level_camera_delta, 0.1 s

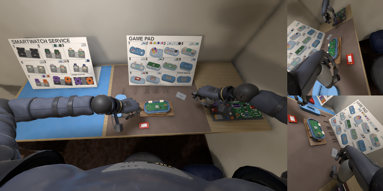R 297 563 308, 1 100 0, -67 0 74, 8, tips 17 30 106, 18 64 108, 7 44 74, -10 40 66, -22 39 60. L -54 581 240, 0 100 0, -87 0 -49, 4, tips 18 -33 107, 18 -59 108, 7 -45 65, -10 -41 58, -22 -41 52. Base. Head 4 58. Camera 652, 0 85 53, 100 0 0

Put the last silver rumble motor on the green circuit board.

R500500500500500500501t500500500i500500500m500500500r500500500l500500500 L544500536500473500496t500498498i501505498m500500500r500500500l500500500 B500500500
